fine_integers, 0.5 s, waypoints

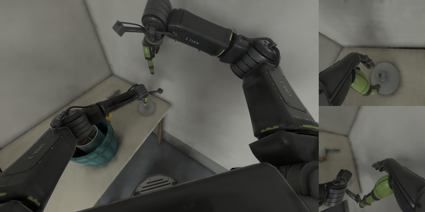R 555 -75 1149, 0 -1 -100, 100 0 0, 96, tips 15 -12 123, 21 106 124, 4 106 125, -13 107 122, -28 104 102. L 605 -30 838, -1 1 -100, -100 2 1, 54, tips 15 -12 124, 24 -81 125, 6 -81 125, -10 -40 66, -21 -39 59. Base. Camera 99 -17 1433, 60 -13 -79, -22 -98 0
55494,-7489,114918,22162,22169,-62,9600,1495,-1199,12308,2111,10566,12424,395,10619,12530,-1254,10669,12162,-2815,10436,10223,60480,-2971,83804,21986,-22387,-184,5437,1466,-1178,12405,2374,-8093,12498,629,-8136,12495,-982,-4006,6577,-2148,-3888,5936,0,0,0

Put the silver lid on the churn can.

55448,-7465,114954,22158,22169,-55,9600,1493,-1193,12310,2112,10562,12425,393,10616,12531,-1256,10666,12164,-2816,10434,10224,60867,-3543,78897,22195,-22238,-90,5458,1472,-1179,12406,2371,-8108,12499,624,-8191,12488,-986,-4049,6567,-2114,-3903,5854,-3,1,-2
